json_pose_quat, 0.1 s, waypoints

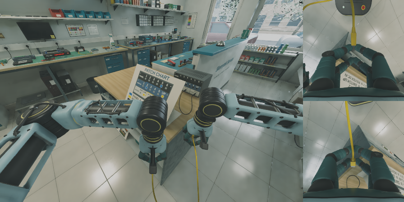R 403 -171 950, 10 -2 -99, 18 98 0, 0, tips 19 -4 129, 19 5 130, -19 10 130, -19 -13 131. L 330 1 959, 5 0 -100, -1 100 0, 1, tips 19 9 130, 19 -8 130, -19 -5 130, -19 5 130. Base. Camera 141 0 1351, 80 2 -60, 2 -100 0
{"right": {"position": [0.403, -0.171, 0.950], "rotation": [0.052, 0.088, 0.995, -0.004], "gripper": 0.000, "thumb": [0.019, -0.004, 0.129], "index": [0.019, 0.005, 0.130], "middle": [-0.019, 0.010, 0.130], "ring": [-0.019, -0.013, 0.131]}, "left": {"position": [0.330, 0.001, 0.959], "rotation": [0.026, -0.004, 1.000, 0.002], "gripper": 0.001, "thumb": [0.019, 0.009, 0.130], "index": [0.019, -0.008, 0.130], "middle": [-0.019, -0.005, 0.130], "ring": [-0.019, 0.005, 0.130]}, "base": [0.000, 0.000, 0.000]}

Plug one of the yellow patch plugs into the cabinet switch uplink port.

{"right": {"position": [0.403, -0.170, 0.951], "rotation": [0.054, 0.087, 0.995, 0.000], "thumb": [0.019, 0.025, 0.107], "index": [0.019, -0.036, 0.091], "middle": [-0.019, -0.033, 0.092], "ring": [-0.019, 0.033, 0.092]}, "left": {"position": [0.329, 0.002, 0.960], "gripper": 0.000, "thumb": [0.019, -0.013, 0.117], "index": [0.019, 0.024, 0.107], "middle": [-0.019, 0.026, 0.107], "ring": [-0.019, -0.026, 0.107]}, "base": [-0.002, -0.012, 0.015]}
